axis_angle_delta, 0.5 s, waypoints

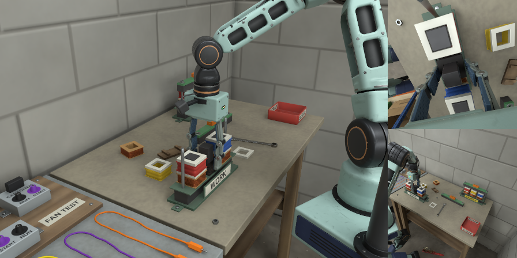R 354 227 79, 1 -1 -100, 91 41 0, 60. Base. Camera -319 717 530, 76 -51 -40, -56 -83 0

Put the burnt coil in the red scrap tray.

position: 0.0 0.0 0.0; rotation: 0.80 0.23 -0.55 0.4; gripper: 5.0
base: 0.0 0.0 0.0
